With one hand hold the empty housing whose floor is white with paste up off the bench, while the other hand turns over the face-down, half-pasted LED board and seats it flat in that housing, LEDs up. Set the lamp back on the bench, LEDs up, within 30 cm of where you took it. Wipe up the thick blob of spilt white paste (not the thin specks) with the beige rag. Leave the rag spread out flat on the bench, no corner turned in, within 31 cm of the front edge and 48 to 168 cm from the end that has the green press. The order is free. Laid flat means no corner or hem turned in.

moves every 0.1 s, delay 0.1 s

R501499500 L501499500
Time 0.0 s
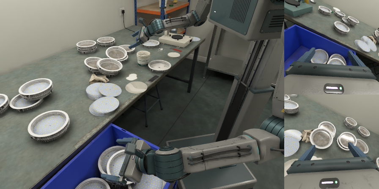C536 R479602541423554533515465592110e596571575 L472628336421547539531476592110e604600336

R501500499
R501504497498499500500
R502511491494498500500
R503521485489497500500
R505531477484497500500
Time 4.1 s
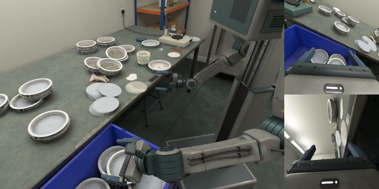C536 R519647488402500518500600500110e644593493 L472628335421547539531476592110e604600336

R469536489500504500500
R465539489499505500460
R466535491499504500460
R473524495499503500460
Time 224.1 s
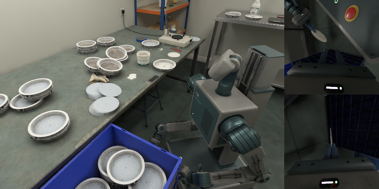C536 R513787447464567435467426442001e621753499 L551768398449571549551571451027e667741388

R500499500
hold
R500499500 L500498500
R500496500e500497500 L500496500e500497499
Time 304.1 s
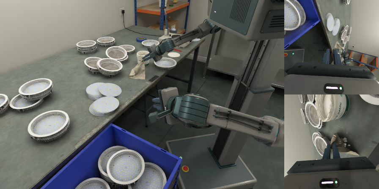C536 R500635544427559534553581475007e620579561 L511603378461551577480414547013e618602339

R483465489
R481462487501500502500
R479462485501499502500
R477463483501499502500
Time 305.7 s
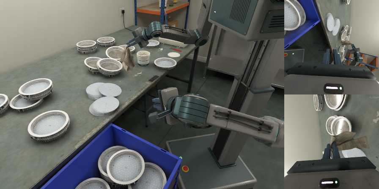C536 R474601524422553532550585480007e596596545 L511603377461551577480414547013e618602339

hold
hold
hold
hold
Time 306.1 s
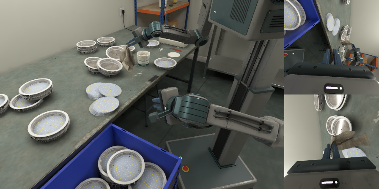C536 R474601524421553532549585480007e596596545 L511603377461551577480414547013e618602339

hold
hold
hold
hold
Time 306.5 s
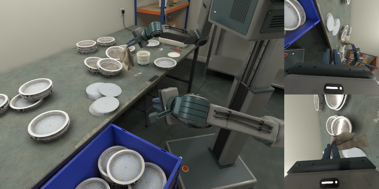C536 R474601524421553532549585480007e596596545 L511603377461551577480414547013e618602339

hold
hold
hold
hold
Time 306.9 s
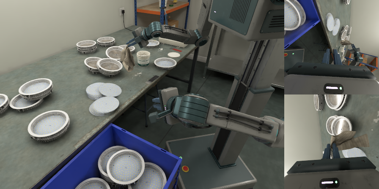C536 R474601524421553532549585480007e596596545 L511603377461551577480414547013e618602339

hold
hold
hold
hold
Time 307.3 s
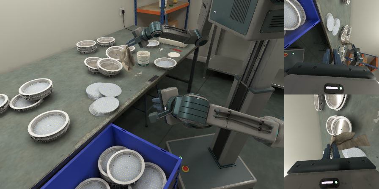C536 R474601524421553532549585480007e596596545 L511603377461551577480414547013e618602339

hold
hold
hold
hold
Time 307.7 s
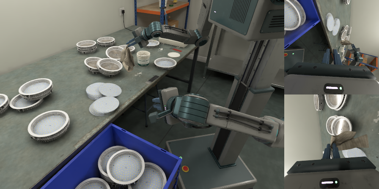C536 R474601524421553532549585480007e596596545 L511603377461551577480414547013e618602339

hold
hold
hold
hold
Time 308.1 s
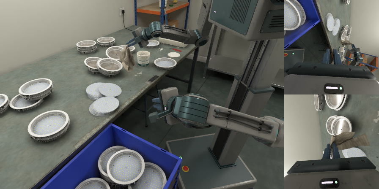C536 R474601524421553532549585480007e596596545 L511603377461551577480414547013e618602339

hold
hold
hold
hold
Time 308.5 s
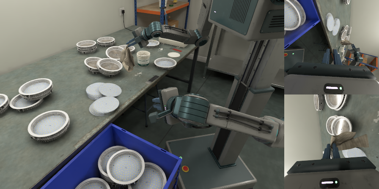C536 R474601524421553532549585480007e596596545 L511603377461551577480414547013e618602339

hold
hold
hold
hold
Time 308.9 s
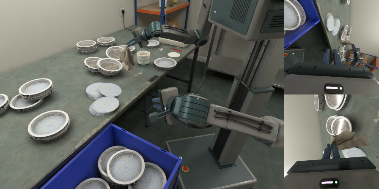C536 R474601524421553532549585480007e596596545 L511603377461551577480414547013e618602339

hold
hold
hold
hold
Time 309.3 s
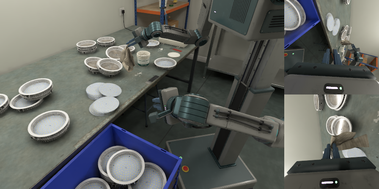C536 R474601524421553532549585480007e596596545 L511603377461551577480414547013e618602339

hold
hold
hold
hold
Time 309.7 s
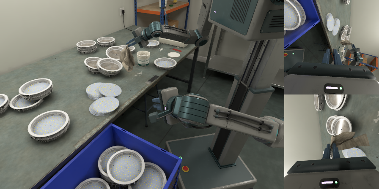C536 R474601524421553532549585480007e596596545 L511603377461551577480414547013e618602339

hold
hold
hold
hold
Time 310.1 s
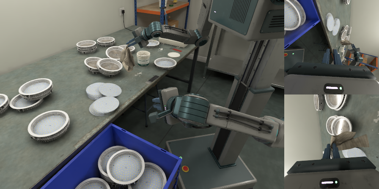C536 R474601524421553532549585480007e596596545 L511603377461551577480414547013e618602339

hold
hold
hold
hold
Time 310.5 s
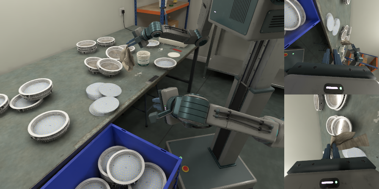C536 R474601524421553532549585480007e596596545 L511603377461551577480414547013e618602339

hold
hold
hold
hold
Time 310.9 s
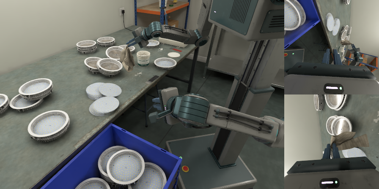C536 R474601524421553532549585480007e596596545 L511603377461551577480414547013e618602339

hold
hold
hold
hold
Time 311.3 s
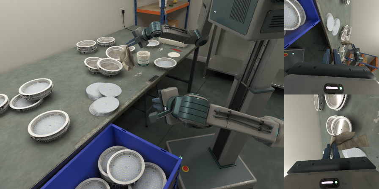C536 R474601524421553532549585480007e596596545 L511603377461551577480414547013e618602339

hold
hold
hold
hold
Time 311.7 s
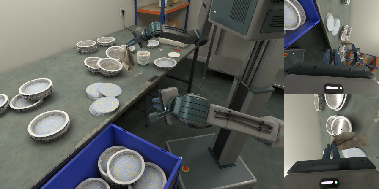C536 R474601524421553532549585480007e596596545 L511603377461551577480414547013e618602339

hold
hold
hold
hold
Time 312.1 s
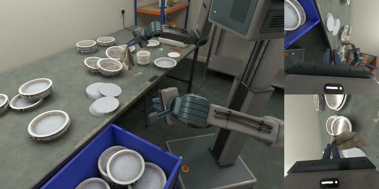C536 R474601524421553532549585480007e596596545 L511603377461551577480414547013e618602339

hold
hold
hold
hold
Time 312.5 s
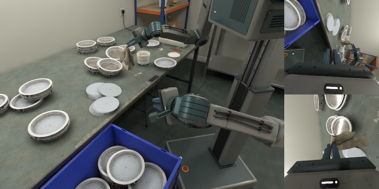C536 R474601524421553532549585480007e596596545 L511603377461551577480414547013e618602339

hold
hold
hold
hold
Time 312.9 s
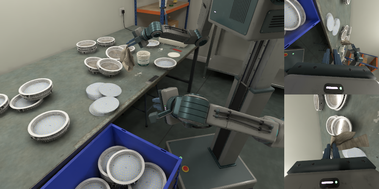C536 R474601524421553532549585480007e596596545 L511603377461551577480414547013e618602339

hold
hold
hold
hold
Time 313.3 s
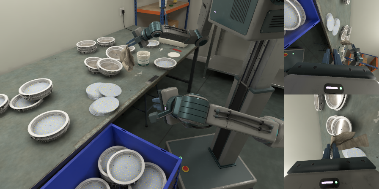C536 R474601524421553532549585480007e596596545 L511603377461551577480414547013e618602339

hold
hold
hold
hold
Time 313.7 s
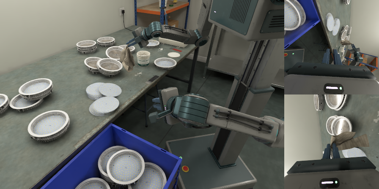C536 R474601524421553532549585480007e596596545 L511603377461551577480414547013e618602339

hold
hold
hold
hold
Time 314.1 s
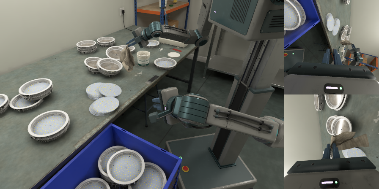C536 R474601524421553532549585480007e596596545 L511603377461551577480414547013e618602339

hold
hold
hold
R500503497
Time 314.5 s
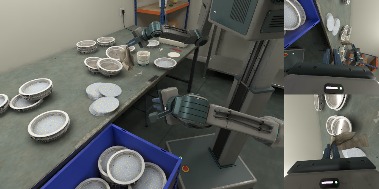C536 R474601524421553532549585480007e596596545 L511603377461551577480414547013e618602339

R498508492
R495516485500500499500
R492523478
R491529474500499499500
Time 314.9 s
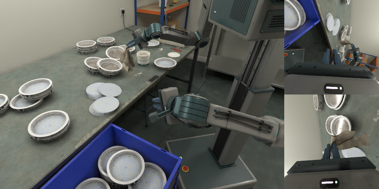C536 R473603522421553532549585480007e596598540 L511603378461551577480414547013e618602339

R491533473499499499500
R495535480499499499500
R500535489
R506536501499500499500
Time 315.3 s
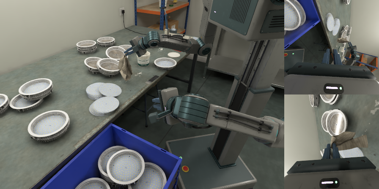C536 R470613514422554531551584480007e597605524 L511603377461551577480414547013e618602339

R511536511499501499500
R514535518499502498500
R516534521
R516533522500502499500
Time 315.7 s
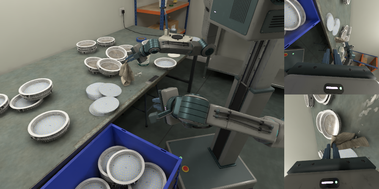C536 R473625516423556531552583479007e602604523 L511603377461551577480414547013e618602339

R517533523500502499500
R517532523499502499500
R518531523499502499500
R517529523499502499500
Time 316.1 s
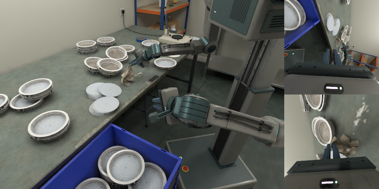C536 R477636523424557533552582477007e606602529 L511603377461551577480414547013e618602339

R517527522500502499500
R516525522500502499500
R515523521500502499500
R515522521500502499500
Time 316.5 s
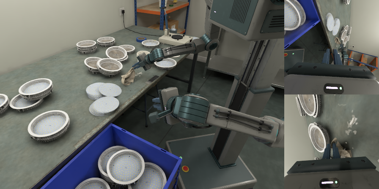C536 R483646531426558534553582476007e610598536 L511603377461551577480414547013e618602339

R515520521499502499500
R515518521499502499500
R515515520499502499500
R515512520500502499500
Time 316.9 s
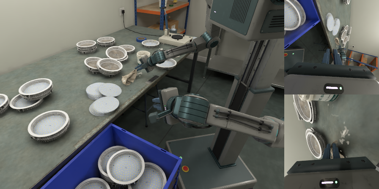C536 R487652537427559535553581474007e612596539 L511603377461551577480414547013e618602339

R515510519500502499500
R515509519500503498500
R515507518
R515505517
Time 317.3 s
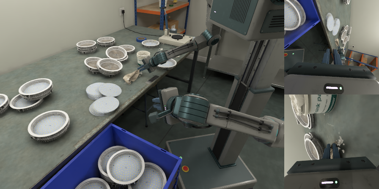C536 R491656543429560537553580473007e614594543 L511603378461551577480414547013e618602339

R517504516500501499500
R517502515501501499500
R517500515501501498500
R517500514
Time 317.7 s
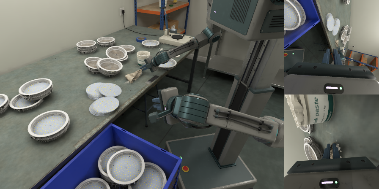C536 R496658549430561538554579472007e616590547 L511603378461551577480414547013e618602339

R517500514
R519500512501501499500
R520500510
R521499508501500499500
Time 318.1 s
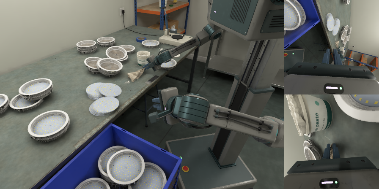C536 R501658553432562539555579472007e619586552 L511603378461551577480414547013e618602339

R521499507501500499500
R521498506502500499500
R520499506
R516499504
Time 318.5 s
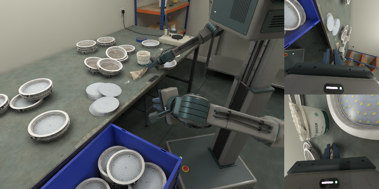C536 R507658556432562540556578473007e622583555 L511603378461551577480414547013e618602339

R512499503
R507498502
hold
R502499500
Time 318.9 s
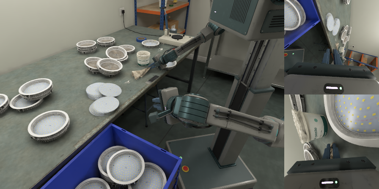C536 R512658557433562541556579474007e625580556 L511603378461551577480414547013e618602339

hold
hold
hold
hold
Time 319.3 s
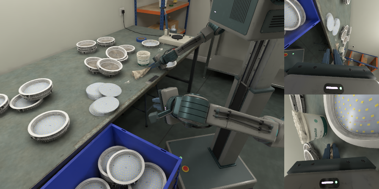C536 R512658557433562541556579474007e625580556 L511603378461551577480414547013e618602339

hold
hold
hold
hold
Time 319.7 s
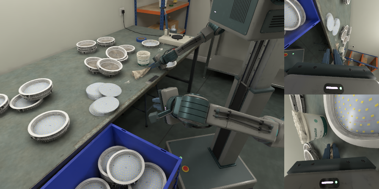C536 R512659557433562541556579474007e625580556 L511603378461551577480414547013e618602339

hold
hold
hold
R501499498501499499500
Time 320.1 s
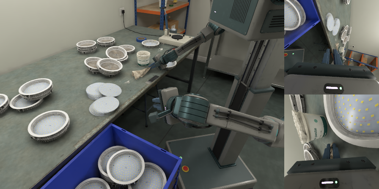C536 R512659557433562541556579474007e625580556 L511603378461551577480414547013e618602339

R502500496
R503502493502497498500
R504503490503497497500
R504503490503497497500
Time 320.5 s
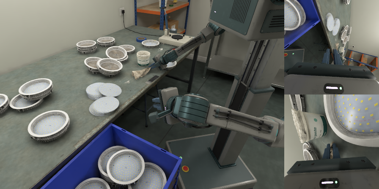C536 R512659556433562540558578476007e626581555 L511603378461551577480414547013e618602339

R504502492502497497500
R503501495
hold
R501500499
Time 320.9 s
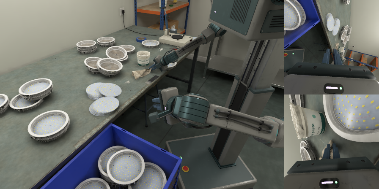C536 R513660554433563540561577479007e627582553 L511603377461551577480414547013e618602339

hold
hold
R501497500500500500515
R501496500
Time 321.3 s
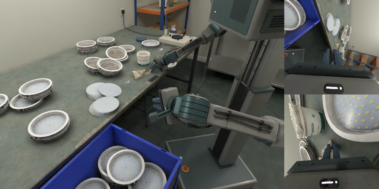C536 R513660553434563540561577480007e627582553 L511603378461551577480414547013e618602339

R501494500
R501494500
R500494500
hold
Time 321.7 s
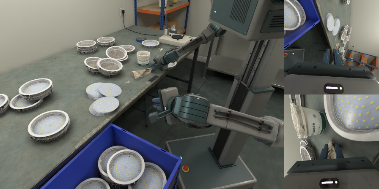C536 R513659553434563540561577480022e627582554 L511603378461551577480414547013e618602339

R502497498
R505498496
R510498492
R514496489501500500500
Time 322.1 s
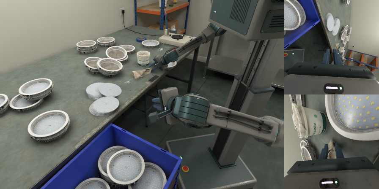C536 R514658553434563540561577480022e627581554 L511603378461551577480414547013e618602339

R515491486503498499500
R514484484506495497500
R508476482510490494500
R502473481513487491500
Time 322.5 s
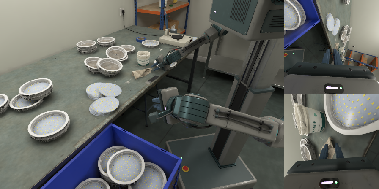C536 R518656549434563540562576483022e631581552 L511603378461551577480414547013e618602339

R495477480515485490500
R489483479515484489500
R484489479515484488500
R482492479515483488500
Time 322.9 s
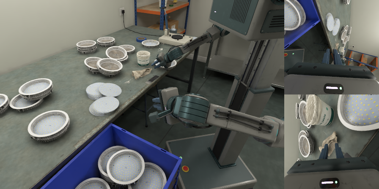C536 R517649543434564540571571504022e633581550 L511603378461551577480414547013e618602339

R480493480515483488500
R481494480516483488500
R480494480516483488500
R481494479516483488500
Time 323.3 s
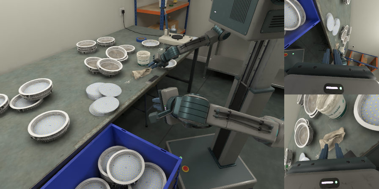C536 R511647536435566538576558529022e629587544 L511603377461551577480414547013e618602339

R481494480515483487500
R481494479515483487500
R481494480515483488500
R481495480515483488500
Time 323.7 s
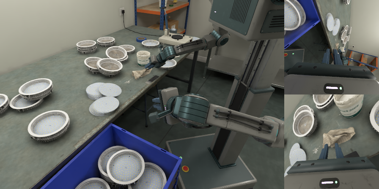C536 R505645530437568538575540552022e625593536 L511603377461551577480414547013e618602339

R481495480515483488500
R481494480515484488500
R482494481515484488500
R483494482514485489500
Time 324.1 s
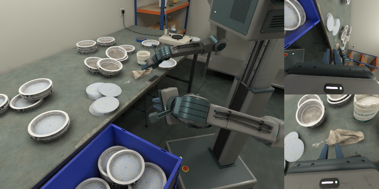C536 R499644523439570538568520571022e619599527 L511603377461551577480414547013e618602339

R486495486512487491500
R490496489508491493500
R495498494505495496500
hold
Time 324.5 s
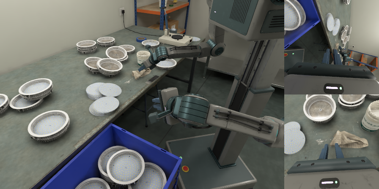C536 R494643517441571540557502582022e613603518 L511603377461551577480414547013e618602339

hold
hold
hold
R499503506499500499478
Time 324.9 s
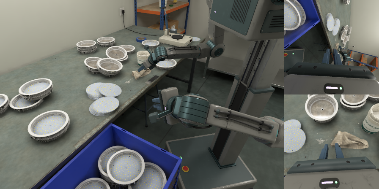C536 R493643517442571540556500583022e613604517 L511603377461551577480414547013e618602339

R498508513499500498500
R495516524498500497500
R494523533497500496500
R493527535496500495500
